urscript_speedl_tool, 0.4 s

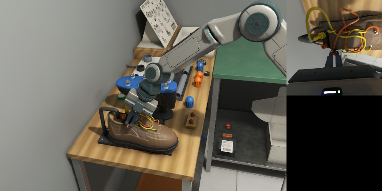R -91 641 805, -50 86 -6, 85 47 -25, 7. Camera 786, -4 55 84, 100 6 0

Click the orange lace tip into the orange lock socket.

speedl(in_tool([-0.019, -0.002, 0.005, 0.00, 0.00, 0.00]), a=5)
rq_move(255)
